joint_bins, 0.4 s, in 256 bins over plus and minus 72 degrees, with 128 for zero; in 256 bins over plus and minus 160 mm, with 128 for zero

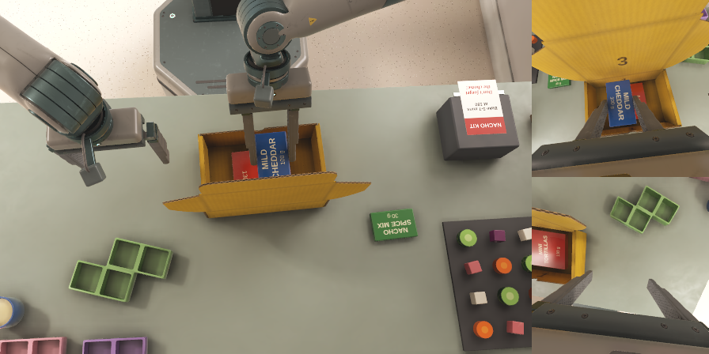R joints 114 27 -108 82 -68 87 -131, 674 -167 124, -1 0 -100, 4 -100 0, 128. L joints 112 27 -103 106 80 -78 82, 678 94 112, 46 3 -89, 4 -100 -1, 58. Torso joints 529. Base. Camera 938 61 899, -27 2 -96, 6 100 1

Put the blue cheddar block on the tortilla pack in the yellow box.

128 128 128 128 128 128 128 255 128 127 128 127 128 128 128 111 128 128 128 128
